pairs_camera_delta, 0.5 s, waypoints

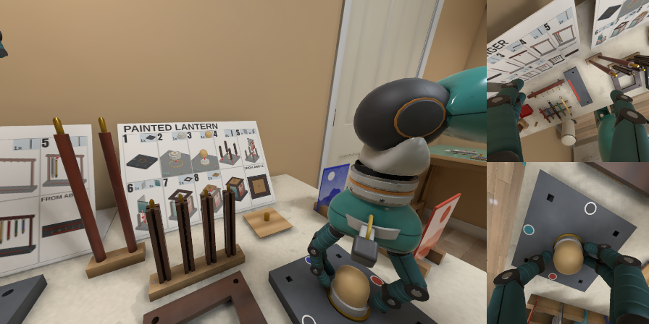R 157 178 236, 0 96 29, -79 -18 58, 48, tips 0 -33 145, 12 32 147, -12 31 146. L -394 -152 211, 0 96 28, 100 2 -6, 126, tips 0 75 145, 12 -74 147, -12 -74 147. Base. Camera 292, 0 -96 -29

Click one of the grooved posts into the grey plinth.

R: position x=-10 y=-60 z=-8 rotation rx=-0.2 ry=-0.2 rz=-0.1 grip=-7 thumb thumb_x=+0 thumb_y=+5 thumb_z=+0 index index_x=+0 index_y=-5 index_z=+0 middle middle_x=+0 middle_y=-3 middle_z=+0 | L: position x=+1 y=+0 z=+0 rotation rx=+0.6 ry=+0.6 rz=-0.1 | base forward=+0 left=+0 turn_left=+0.0
